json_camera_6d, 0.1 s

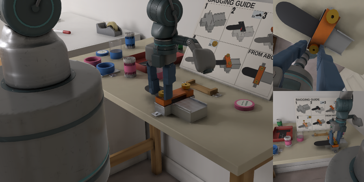R 89 10 1090, 6 91 40, 74 23 -63, 35. Camera 514, -6 -91 -40
{"arm": {"position": [0.089, 0.010, 1.090], "rotation": [0.673, -0.333, 0.660, 0.737, 0.234, -0.634], "gripper": 0.035}}

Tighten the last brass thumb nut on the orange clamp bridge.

{"arm": {"position": [0.092, 0.008, 1.091], "rotation": [0.543, -0.365, 0.756, 0.838, 0.176, -0.516], "gripper": 0.035}}
